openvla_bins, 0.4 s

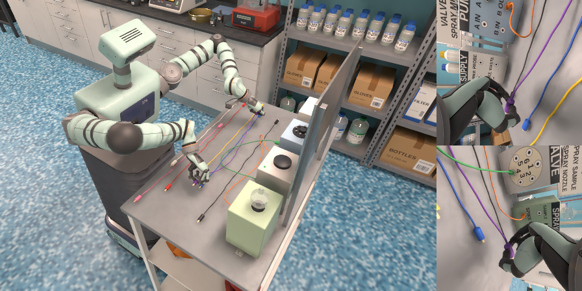R -82 140 1034, -28 92 28, 84 37 -39, 2, tips 15 29 90, 15 50 91, 5 37 53. L 189 -152 1348, 26 34 90, -85 -37 39, 3, tips 15 -27 90, 15 -49 91, 5 -38 53. Base. Camera 864, 1 -73 -68

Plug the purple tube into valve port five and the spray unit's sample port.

125 110 119 129 106 107 0 128 130 127 128 126 127 128 128 128 95 131 91 128 150 151 0 128 125 126 128 131 126 128 128 128 128 128 128
